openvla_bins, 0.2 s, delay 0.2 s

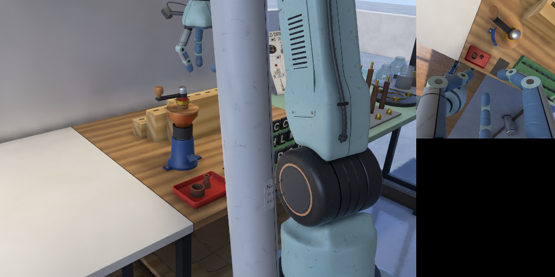R -17 -179 920, -2 91 42, 78 -25 57, 50, tips 0 -33 146, 29 16 146, -29 17 146. Base. Camera 552, 3 -91 -42

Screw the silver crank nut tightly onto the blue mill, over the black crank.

129 130 126 128 128 128 91 128 128 128 128 128 128 128 128 128 128 128 128
